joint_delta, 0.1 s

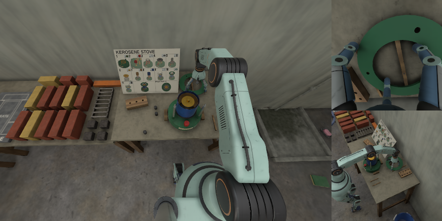R joints 1 66 51 -7 61 -42, 632 -31 23, -10 -10 -99, 70 70 -14, 130, tips 0 -77 147, 61 37 149, -61 37 148. Torso joints 294. Base. Head 0 62. Camera 35 210 747, 46 0 -89, 0 -100 0

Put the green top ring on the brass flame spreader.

R499501498499501501512t500500500i516504494m484504494 E500499
